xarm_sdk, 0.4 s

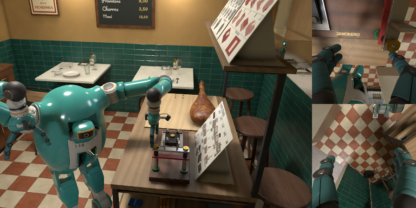R 301 -321 1193, 0 0 -100, 0 100 0, 126, tips 0 -75 146, 12 74 147, -12 74 147. L 423 225 1064, 0 -1 -100, 65 -76 1, 105, tips 0 65 144, 12 -58 147, -12 -58 147. Base. Camera 1226 -531 1767, -65 63 -42, 69 73 1
right.set_servo_cartesian([301.0, -321.3, 1193.4, -179.8, 0.0, -179.9])
right.set_gripper_position(850)
right.move_thumb(0.0, -74.9, 145.6)
right.move_index(11.5, 73.7, 146.7)
right.move_middle(-11.5, 73.7, 146.7)
left.set_servo_cartesian([422.9, 225.1, 1064.3, 179.5, 0.1, 40.5])
left.set_gripper_position(710)
left.move_thumb(0.0, 64.8, 144.5)
left.move_index(11.5, -57.5, 146.6)
left.move_middle(-11.5, -57.5, 146.6)
base.move(0.0, 0.0, 0.0)

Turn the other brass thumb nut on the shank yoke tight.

right.set_servo_cartesian([300.7, -320.8, 1193.9, -179.8, 0.0, -179.9])
right.move_index(11.5, 73.6, 146.8)
right.move_middle(-11.5, 73.6, 146.8)
left.set_servo_cartesian([441.8, 250.3, 1063.6, 179.6, 0.3, 40.6])
left.set_gripper_position(660)
left.move_thumb(0.0, 56.8, 145.4)
left.move_index(11.5, -57.9, 146.4)
left.move_middle(-11.5, -57.9, 146.5)
base.move(-0.1, 0.1, 0.0)
